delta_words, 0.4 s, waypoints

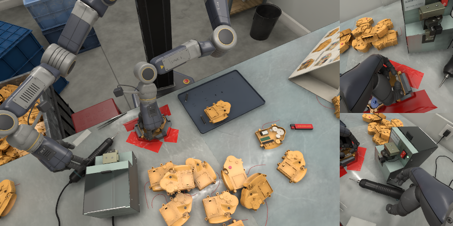R -338 656 235, 12 95 28, 73 10 -68, 60, tips 15 10 124, 23 84 125, 6 85 125, -10 40 66, -21 39 60. L -132 718 343, -33 94 -9, -47 -8 88, 9, tips 18 -30 106, 18 -63 107, 6 -45 63, -10 -42 56, -22 -42 51. Base. Camera 738, -4 86 51, 100 4 0

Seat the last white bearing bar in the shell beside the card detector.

R right 0 open 1t500500500i501501500m500500500r500500500l500500500 L right 1 down 2 near 1 close 9t500496498i501505498m500500500r500500500l500501501 B500500500
